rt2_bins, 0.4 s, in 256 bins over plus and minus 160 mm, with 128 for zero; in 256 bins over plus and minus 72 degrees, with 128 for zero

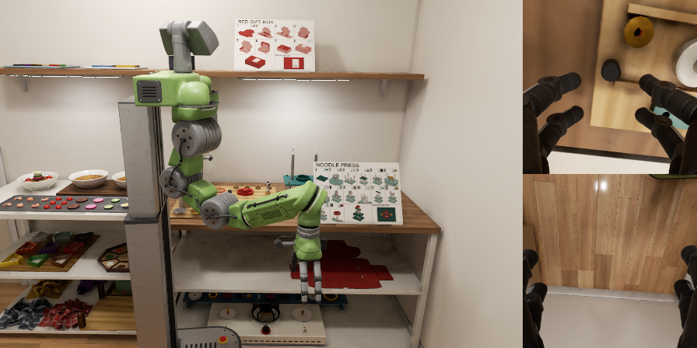R 378 -422 926, 0 0 -100, 0 100 0, 126, tips 18 -74 147, 18 74 147, -18 74 147, -18 -74 147. L 14 789 841, 0 1 -100, 1 -100 -1, 52, tips 18 34 146, 18 -34 147, -18 -34 147, -18 34 147. Base. Camera 150 -1282 1522, 11 95 -30, 99 -11 1

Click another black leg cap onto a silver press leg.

0 128 128 128 128 128 128 0 128 128 128 128 128 128 128 128 128 128 128 128 127 128 105 127 128 128 224 128 115 128 128 140 128 128 140 128 128 117 128 128 128 128
